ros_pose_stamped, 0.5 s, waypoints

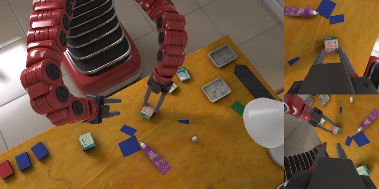R 675 -172 175, -5 60 -79, 71 -54 -46, 30. L 683 -41 27, 23 -42 -88, -88 -48 0, 40. Camera 1007 -290 1114, -32 21 -92, 51 86 2
right_pose: {position: {x: 0.6747, y: -0.1718, z: 0.1750}, orientation: {x: -0.872, y: -0.369, z: -0.101, w: 0.304}}
right_gripper: {position: 0.0296}
left_pose: {position: {x: 0.6833, y: -0.0408, z: 0.0271}, orientation: {x: 0.834, y: -0.494, z: 0.211, w: 0.126}}
left_gripper: {position: 0.0397}

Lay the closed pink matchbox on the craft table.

right_pose: {position: {x: 0.6747, y: -0.1719, z: 0.1750}, orientation: {x: -0.872, y: -0.369, z: -0.100, w: 0.304}}
left_pose: {position: {x: 0.6830, y: -0.0411, z: 0.0179}, orientation: {x: 0.836, y: -0.492, z: 0.209, w: 0.124}}
left_gripper: {position: 0.0369}
